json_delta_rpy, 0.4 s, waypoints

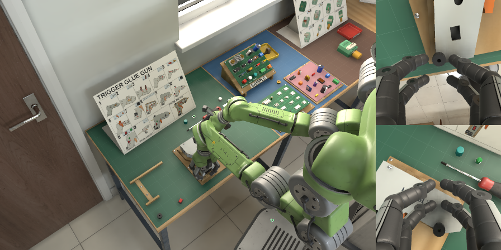R 575 -58 818, 52 13 -85, 25 -97 0, 6, tips 18 -11 147, 18 10 146, -18 11 146, -18 -11 146. L 453 106 812, -6 3 -100, -49 -87 0, 28, tips 19 22 147, 18 -22 147, -18 -22 146, -18 22 147. Base. Camera 122 643 2009, 36 -46 -81, -80 -61 0

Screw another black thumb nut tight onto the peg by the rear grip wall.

{"right": {"position": {"x": -1.4, "y": -0.2, "z": -6.2}, "rotation": {"roll": -0.3, "pitch": 1.1, "yaw": 0.1}, "thumb": {"thumb_x": 0.0, "thumb_y": 0.3, "thumb_z": 0.4}, "index": {"index_x": 0.0, "index_y": 0.4, "index_z": 0.1}, "middle": {"middle_x": 0.0, "middle_y": -0.8, "middle_z": 0.9}, "ring": {"ring_x": 0.0, "ring_y": -3.8, "ring_z": 1.8}}, "left": {"position": {"x": -1.9, "y": -14.0, "z": 0.0}, "rotation": {"roll": 0.1, "pitch": 0.0, "yaw": 47.9}, "grip": 0.11, "thumb": {"thumb_x": 0.0, "thumb_y": -7.5, "thumb_z": 0.0}, "index": {"index_x": 0.0, "index_y": 6.1, "index_z": 0.0}, "middle": {"middle_x": 0.0, "middle_y": 5.9, "middle_z": 0.0}, "ring": {"ring_x": 0.0, "ring_y": -5.9, "ring_z": 0.0}}, "base": {"forward": 0.3, "left": -0.1, "turn_left": 0.0}}
